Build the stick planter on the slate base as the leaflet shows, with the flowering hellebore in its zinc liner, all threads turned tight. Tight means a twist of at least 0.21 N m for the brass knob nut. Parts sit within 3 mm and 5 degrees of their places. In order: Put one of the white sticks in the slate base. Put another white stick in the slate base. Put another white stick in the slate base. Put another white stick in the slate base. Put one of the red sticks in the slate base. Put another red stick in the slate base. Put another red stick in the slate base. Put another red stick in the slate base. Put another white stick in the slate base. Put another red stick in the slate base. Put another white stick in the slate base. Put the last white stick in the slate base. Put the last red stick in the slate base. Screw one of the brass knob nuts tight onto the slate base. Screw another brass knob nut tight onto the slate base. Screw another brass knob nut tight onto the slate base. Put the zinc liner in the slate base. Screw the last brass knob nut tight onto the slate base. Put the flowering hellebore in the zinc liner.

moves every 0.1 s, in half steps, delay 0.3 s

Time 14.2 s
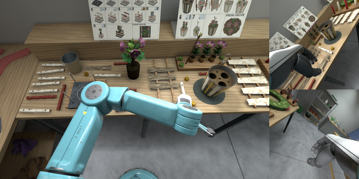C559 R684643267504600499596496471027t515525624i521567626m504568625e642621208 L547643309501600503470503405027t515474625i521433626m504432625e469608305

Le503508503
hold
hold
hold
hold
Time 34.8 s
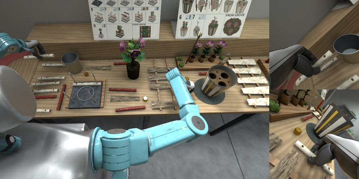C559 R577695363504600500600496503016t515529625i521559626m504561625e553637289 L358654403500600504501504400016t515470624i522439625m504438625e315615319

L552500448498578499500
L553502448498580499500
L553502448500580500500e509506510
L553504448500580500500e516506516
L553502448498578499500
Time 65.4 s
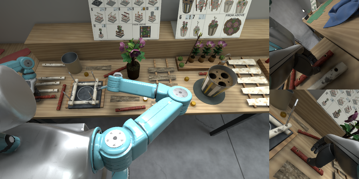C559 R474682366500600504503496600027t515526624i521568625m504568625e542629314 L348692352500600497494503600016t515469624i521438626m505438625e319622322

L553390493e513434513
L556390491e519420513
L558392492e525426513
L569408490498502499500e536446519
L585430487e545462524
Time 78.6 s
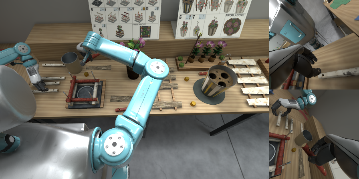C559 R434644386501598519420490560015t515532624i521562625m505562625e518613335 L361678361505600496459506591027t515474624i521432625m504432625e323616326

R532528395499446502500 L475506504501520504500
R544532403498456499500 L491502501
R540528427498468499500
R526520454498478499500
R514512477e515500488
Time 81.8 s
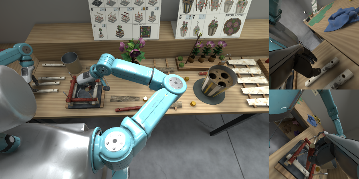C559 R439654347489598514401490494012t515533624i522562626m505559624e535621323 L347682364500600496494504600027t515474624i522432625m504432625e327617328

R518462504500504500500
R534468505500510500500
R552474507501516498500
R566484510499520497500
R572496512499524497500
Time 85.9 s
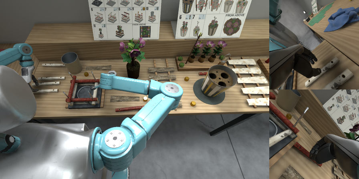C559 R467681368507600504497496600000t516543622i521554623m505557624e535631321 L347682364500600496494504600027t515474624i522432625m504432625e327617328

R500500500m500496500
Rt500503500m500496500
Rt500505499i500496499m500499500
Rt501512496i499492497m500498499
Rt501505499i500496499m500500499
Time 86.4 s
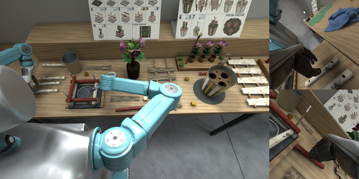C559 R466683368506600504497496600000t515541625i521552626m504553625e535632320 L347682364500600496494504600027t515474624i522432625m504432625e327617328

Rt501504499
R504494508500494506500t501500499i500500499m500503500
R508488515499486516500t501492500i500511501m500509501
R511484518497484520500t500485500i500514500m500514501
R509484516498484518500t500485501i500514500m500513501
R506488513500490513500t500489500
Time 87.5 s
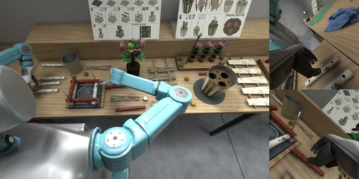C559 R467679372490600503485496599027t515526625i521568626m504568626e542629314 L347682364500600496494504600027t515474624i522432625m504432625e327617328

R503550510502506488500 L501540498
R502558511503506486500 L500550500
R502554507501506490500t500505500i500495500m500497500 L500546500501500498500t500497500i500502500m500503500
R501548503t500507500i500493500m500494500 L500540500t500495500i500505500m500505500
R502538501t500502500i500493500 L500532500m500505500
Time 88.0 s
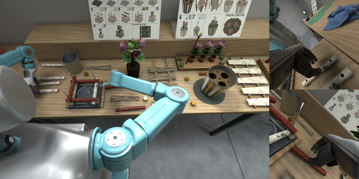C559 R468686373496600503488496599027t515526625i521568626m504568626e540631315 L347687364500600495494505600027t515474624i522432625m504432625e328619328

R500522500i500493500m500494500 L500518500t500496500i500505500m500505500
Ri500493500m500494500e499496504 L500506500t500502500i500505500m500501500
Ri500493500m500494500 Lt500499500i500501500
Rt501501500i500497499m500499499 Lt500495499i499502499m500502499
Rt501505499i500496498m500499499 Lt501490497i499504498m500503498
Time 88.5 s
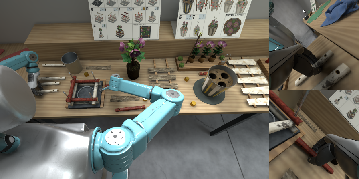C559 R468695374499600504490496599015t515530624i521559626m504560626e537636316 L347695363501600496494504600018t515470625i522437626m504437626e330625329

Rt501510498i499494498m500497499 Lt501489497i499506498m500504498
Rt501512497i499492498m500496499 L500502500i500506498
Ri499493498 Lm500504499
Ri500494498m500497499
hold
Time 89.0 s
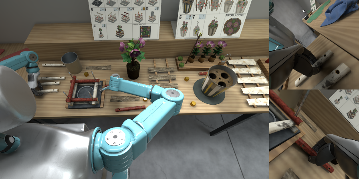C559 R468695374499600504490496599007t515533624i521553625m504557625e537636317 L347695364501600496494504600016t515469624i521438625m504438625e330625329

Rt500503500i500497499m500499500
Rt500501500i500499500m500501500
Rt500499500i499501500m500502500
Rt500499500i499501500m500503501
Rt500498500i500502500m500503501
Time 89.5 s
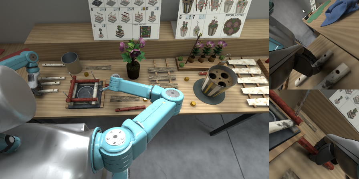C559 R468696374499600504490496599000t515538623i521550625m504553624e537636317 L347695364501600496494504600016t515469624i521438625m504438625e330625329

Rt500497500i500503500m500504500
Rt500492500i500508500m500508500
Rt501486501i500514500m500510500
Rt501485501m500509501
Rt501486501i501508501
Rt500490501
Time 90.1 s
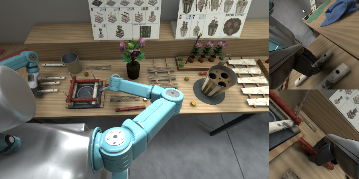C559 R468696374499600504490496599011t515532623i520556625m504561624e537636317 L347695364501600496494504600016t515469624i521438625m504438625e330625329

Rt500493500i500502500
Rt500495501i500501500
Rt500497501
R500502500t500499501
Rt500500501
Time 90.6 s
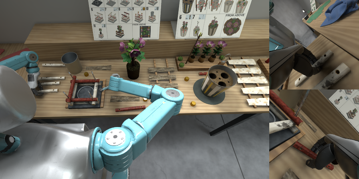C559 R468695374499600504490496599034t515518624i521567625m504568625e537636317 L347695364501600496494504600016t515469624i521438625m504438625e330625329

R500504500501500498500t500501500
Rt500502500
Rt499503500
Rt499503500
Rt499504500
R502500501t499505500
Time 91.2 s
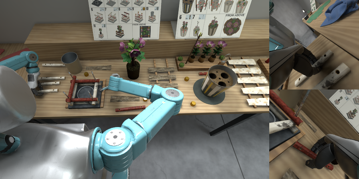C559 R468695374500600504490496599034t515518625i521568625m504568625e537636317 L347695364501600496494504600016t515469624i521438625m504438625e330625329

R502484501
R499462502t500504499
R499436502
R500426500t500502500
R502454501t500502500
R499490502 Lt500490498
R499504502
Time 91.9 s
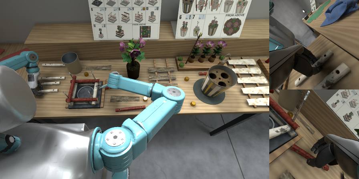C559 R468685374500600504490496599029t515524624i521568625m504568625e538631317 L347695364501600496494504600016t515469624i521438625m504438625e330625329

hold
hold
hold
hold
R503516503500490500500
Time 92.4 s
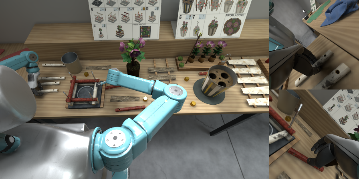C559 R468682374500600504490496599027t515526624i521568625m504568625e538631318 L347695364501600496494504600016t515469624i521438625m504438625e330625329

R506534506499480502500
R509544505499478502500
R508546503500482500500t500502500i500497500m500497500
R503542503t500504500i500495500m500495500e502508494
R499536502t500504500i500494500m500495500
R498520499t500504500i500494500m500495500
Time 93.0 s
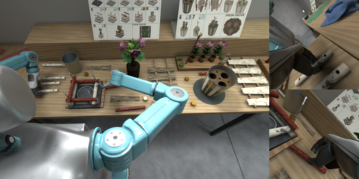C559 R470689375499600503477496597027t515526624i521568625m504568625e540633315 L347695364501600496494504600016t515469624i521438625m504438625e330625329

R500508500t500499500i500494500m500495500
Rt500503499i500498499m500499499
Rt501507498i500497498m500500499
Rt501511497i500496498m500499499
hold
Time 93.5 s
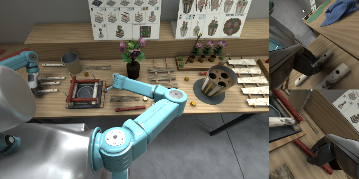C559 R470695375499600504475496597017t515528624i521560626m504560626e540634315 L347695364501600496494504600016t515469624i521438625m504438625e330624329

Ri499495498m500497499
Ri499494498
hold
Rt500508498
R500496500
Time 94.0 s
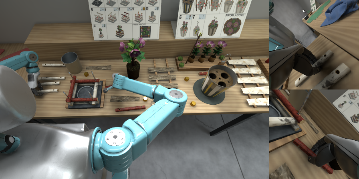C559 R470695375499600504475496597014t516531623i521560625m504561625e540634315 L347695364501600496494504600016t515469624i521438625m504438625e330624329

R503480499
R506462496500504500500
R525458481500520500500
R543468466500534500500
R539496471500530500500
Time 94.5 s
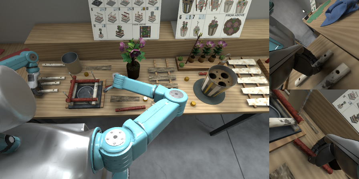C559 R470693375499600504475496597014t515531624i521560625m504561625e541632314 L347695364501600496494504600016t515469624i521438625m504438625e330624329

R523520482500520500500
R509530492 Lt499490497
R503528499
R500524500
R500520500t500506499i500496499
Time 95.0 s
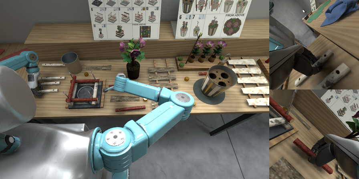C559 R478689369499600504496496600014t515531624i521560625m504561625e544632310 L347695364501600496494504600016t515469624i521438625m504438625e330624329

R500512500t500502500i500499500m500499500
Rt500499500i500501500m500501500
Ri500501500m500502500
Rt500498500i500502500m500502500
Rt500498500i500503500m500503500
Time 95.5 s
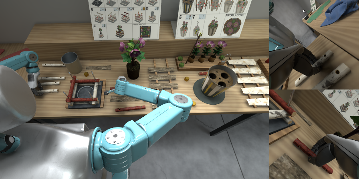C559 R478695369500600504497496600015t515530624i521560625m504561625e544635309 L347695364501600496494504600016t515469624i521438625m504438625e330624329

Rt500497500i500503500m500503500
Ri500504500m500504500
Ri500504500
Rm500503500
Rt500499500
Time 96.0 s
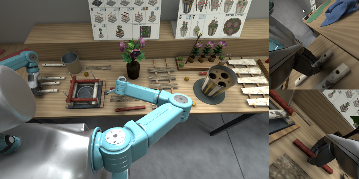C559 R478695369500600504497496600022t515527624i521564625m504565625e544635309 L347695364501600496494504600016t515469624i521438625m504438625e330624329

hold
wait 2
R500482500t501504500i500496500m501496500e503486503
R500462500
R504440506498500499500m500496500
R511432510t500503500i500496500m500496500
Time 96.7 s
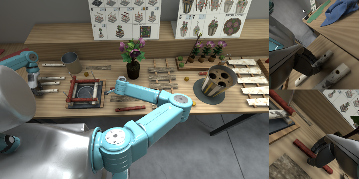C559 R478695369500600504497496600027t515526624i521568625m504568625e544634309 L347695364501600496494504600016t515469624i521438625m504438625e330624329

R520448515494502500500m500496500
R522474516494502500500t500503500i500496500m500496500
R515492511496500501500i500496500m500496500
R506498506t500503500i500496500m500496500
Rt500503500i500496500m500496500
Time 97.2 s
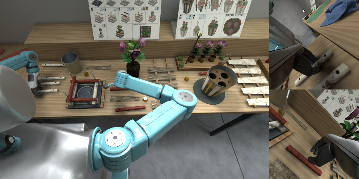C559 R481681371500600501498499600015t515531624i521561625m504561625e546627310 L347695364501600496494504600016t515469624i521438625m504438625e330624329

Rt500503500i500496500m500496500
Rt500503500i500496500m500496500
Rt500503500i500495500m500496500
Rt500503500i500495500m500496500
Rt500503500m500497500
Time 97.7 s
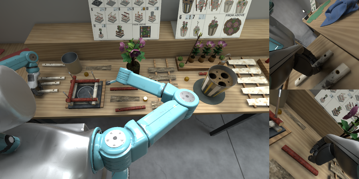C559 R482680372500600500497500600006t516535624i521556625m504556625e546627309 L347695364501600496494504600016t515469624i521438625m504438625e330624329

R500502500t499503500i500498500
R499514502t499504500
R499526504
R497528503498498499500t500501500i500498499
R497526501t501504498i500495498m500498499
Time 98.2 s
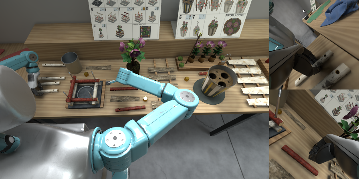C559 R482681372500600500497500600000t515539624i521551626m504551625e546627309 L347695364501600496494504600016t515469624i521438625m504438625e330624329

R500526500t501508497i499493497m500497499
R500528500t501507498i499495498
R500524500t501503499i499498499m500499500
R500516500
R500510500i500497499
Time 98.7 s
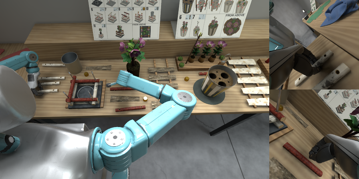C559 R482687373500600499496501600000t515541624i521550625m504550625e545630310 L347695364501600496494504600016t515469624i521438625m504438625e330624329

R500506500e499496502
R501504496
R501502492t501506498i500494498m500499499
R500500487t501505499i499495498
R500500487t501503500i499497499
